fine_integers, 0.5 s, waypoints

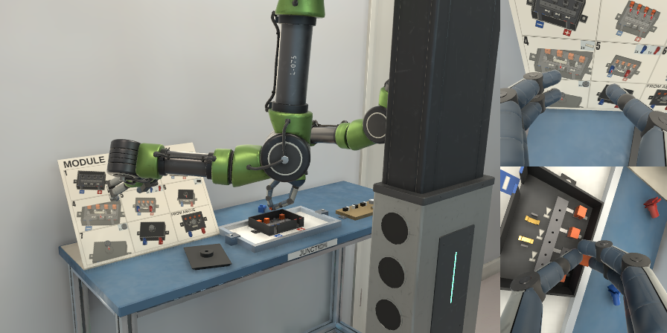R 508 -89 929, 25 47 -85, 81 38 45, 0, tips 0 -10 145, 12 2 144, -12 12 148. L 501 402 1060, 82 -3 -58, -3 -100 0, 50, tips 0 34 146, 12 -33 146, -12 -33 147. Base. Camera -688 898 1434, 78 -58 -24, -60 -80 0
50755,-8888,92918,-15081,-25925,-8613,0,0,-978,14513,1151,237,14402,-1152,1168,14765,50093,40192,106011,27749,-398,14374,4979,0,3429,14553,1151,-3267,14645,-1152,-3254,14653,0,0,0

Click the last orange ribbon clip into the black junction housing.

49728,-9155,92515,-14362,-26237,-8584,0,0,-231,14190,1152,197,14406,-1152,31,14346,50151,40219,105973,27775,-491,14371,4998,0,3454,14556,1152,-3239,14650,-1151,-3229,14650,-24,-7,5
